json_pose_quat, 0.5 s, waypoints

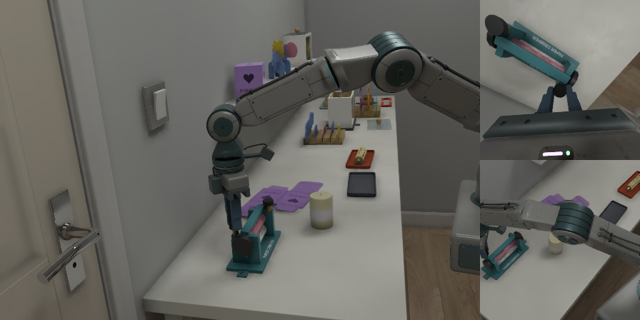R 599 373 107, 0 1 -100, -73 68 1, 24. Base. Camera 121 1201 543, 46 -84 -30, -89 -45 -8
{"arm": {"position": [0.599, 0.373, 0.107], "rotation": [0.001, -0.399, 0.917, 0.004], "gripper": 0.024}, "base": [0.000, 0.000, 0.000]}

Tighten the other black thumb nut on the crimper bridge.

{"arm": {"position": [0.598, 0.373, 0.108], "rotation": [0.002, -0.441, 0.897, 0.001], "gripper": 0.035}}
